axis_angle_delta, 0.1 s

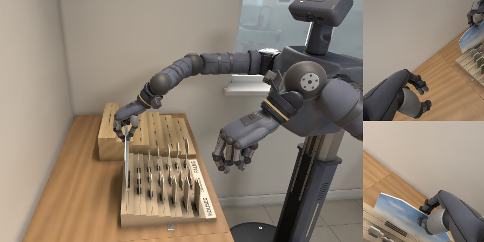R 707 -65 1058, 7 -1 -100, 98 -16 7, 0, tips 15 39 124, 23 52 125, 7 52 125, -10 42 56, -22 42 51. L 529 351 1203, 0 0 -100, -99 17 0, 19, tips 15 -30 124, 24 -64 125, 7 -64 125, -10 -40 66, -21 -39 60. Base. Camera 807 781 1549, -30 -84 -45, -95 31 6

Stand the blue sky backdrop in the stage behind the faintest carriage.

right position: -0.1 0.8 -1.6; rotation: 0.84 -0.49 0.25 0.2; thumb: 0.2 1.6 -0.6; index: -0.2 -0.8 -0.3; middle: -0.1 -0.7 -0.4; ring: 0.0 0.0 0.1; little: 0.0 0.0 0.0
left position: 0.0 -0.1 0.0; thumb: 0.0 0.0 0.0; index: 0.0 0.1 0.0; middle: 0.0 0.0 0.0; little: -0.1 0.0 0.0
base: 0.0 0.0 0.0
